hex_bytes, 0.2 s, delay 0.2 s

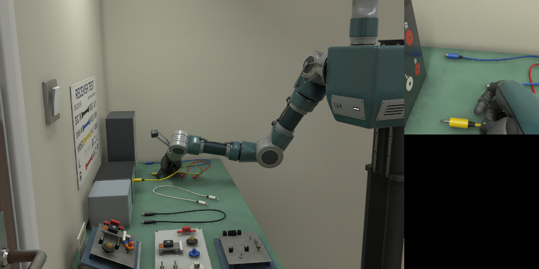R -176 492 1535, -50 86 9, 18 0 98, 24, tips 17 20 106, 16 74 107, 6 43 74, -10 41 64, -21 39 59. Base. Camera 495, 0 21 98, 100 1 0

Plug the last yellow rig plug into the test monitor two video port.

83A831718800800800BF2800800800800800800800800800800800800800800800800800800
